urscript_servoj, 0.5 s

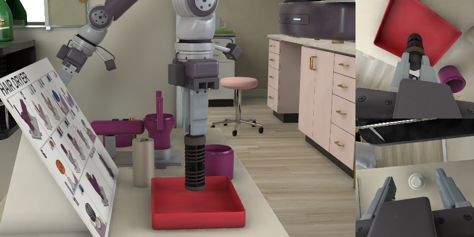R joints -5 82 0 49 0 17 0, 728 -135 160, 53 4 -85, 8 -100 0, 72. L joints 22 27 55 75 0 23 -2, 409 327 158, 0 0 -100, 34 -94 0, 20. Torso joints 825. Base. Camera 499 1253 361, -6 -98 -20, -100 7 0
servoj([-0.0812, 1.4297, -0.0055, 0.8503, -0.0047, 0.3016, 0.0059]) # right
rq_move(60) # right
servoj([0.3772, 0.4719, 0.9576, 1.3098, -0.0035, 0.3993, -0.0276]) # left
rq_move(200) # left
set_torso([0.825])
set_base([0.000, 0.000, 0.0000])

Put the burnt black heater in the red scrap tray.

servoj([-0.0825, 1.4638, -0.0063, 0.8241, -0.0087, 0.2962, 0.0104]) # right
rq_move(147) # right
servoj([0.3764, 0.5192, 0.9624, 1.2811, -0.0035, 0.3761, -0.0268]) # left
rq_move(255) # left
set_base([0.000, 0.000, 0.0002])
